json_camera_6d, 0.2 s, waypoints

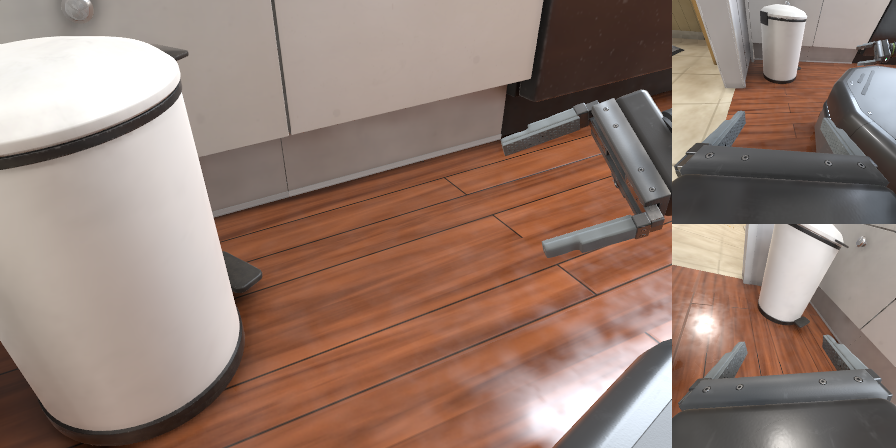R 192 -31 476, -90 32 28, -14 -85 51, 110. L -67 306 -87, -20 -20 96, 97 -20 16, 110. Camera 488, -7 -82 -57
{"right": {"position": [0.192, -0.031, 0.476], "rotation": [-0.405, -0.425, -0.809, -0.138, -0.847, 0.514], "gripper": 0.110}, "left": {"position": [-0.067, 0.306, -0.087], "rotation": [-0.156, -0.959, -0.237, 0.968, -0.196, 0.156], "gripper": 0.110}}

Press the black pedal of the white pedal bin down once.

{"right": {"position": [0.193, -0.014, 0.488], "rotation": [-0.406, -0.425, -0.809, -0.138, -0.847, 0.514], "gripper": 0.110}, "left": {"position": [-0.067, 0.306, -0.087], "rotation": [-0.154, -0.959, -0.239, 0.968, -0.195, 0.157], "gripper": 0.110}}
